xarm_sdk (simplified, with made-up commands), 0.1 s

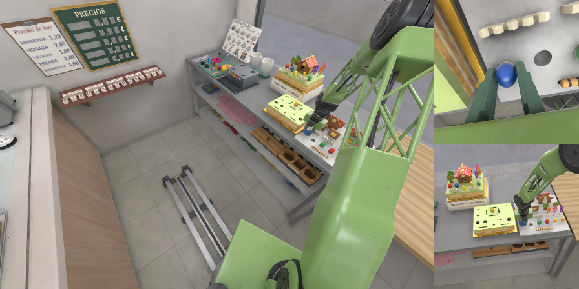R 862 55 11, 0 0 -100, -44 -90 0, 28. Camera 7 230 760, 54 29 -79, 47 -88 0
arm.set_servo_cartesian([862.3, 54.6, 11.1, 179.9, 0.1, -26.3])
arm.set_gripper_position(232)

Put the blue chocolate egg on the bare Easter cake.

arm.set_servo_cartesian([863.6, 56.4, 34.1, 179.9, 0.0, -26.3])
arm.set_gripper_position(217)
